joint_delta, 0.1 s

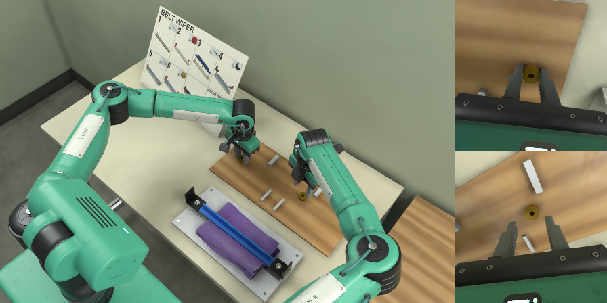R joints 98 16 -107 73 -78 79 -110, 685 -55 59, 0 -1 -100, -25 -97 1, 44. L joints 90 32 -98 83 -90 82 46, 673 175 18, 0 1 -100, 9 100 1, 25. Torso joints 585. Base. Camera 20 -370 1131, 45 42 -79, 67 -74 -1

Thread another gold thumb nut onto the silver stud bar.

R483499488496490477497500 L500500500501500500500475 T501 B500500500
